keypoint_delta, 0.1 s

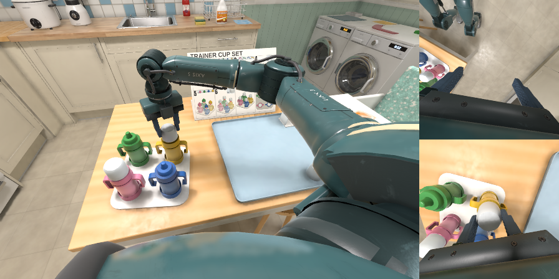R -136 373 418, 0 100 0, 86 0 51, 51. L -429 153 -73, 0 100 0, -85 0 -53, 110. Base. Head -32 45. Camera 525, 0 71 71, 100 0 0

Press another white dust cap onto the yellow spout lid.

R501514500505500503495500497 L500500500 B500500500
